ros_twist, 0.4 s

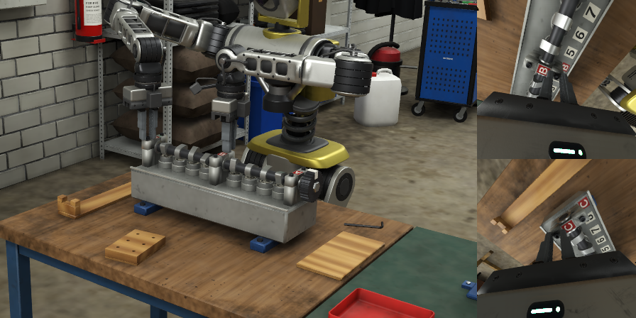R 446 -84 182, 0 0 -100, -96 27 0, 15. L 365 112 182, 0 0 -100, -95 -32 0, 15. Base. Camera 1694 1295 738, -72 -62 -31, -66 75 4

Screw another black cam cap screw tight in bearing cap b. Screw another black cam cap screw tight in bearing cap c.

right_twist: {linear: {x: 0.000, y: 0.000, z: 0.000}, angular: {x: 0.00, y: 0.02, z: 2.10}}
right_gripper: {position: 0.015}
left_twist: {linear: {x: -0.001, y: 0.001, z: 0.001}, angular: {x: -0.02, y: 0.00, z: 2.08}}
left_gripper: {position: 0.015}
cmd_vel: {linear: {x: 0.000, y: 0.000}, angular: {z: 0.000}}
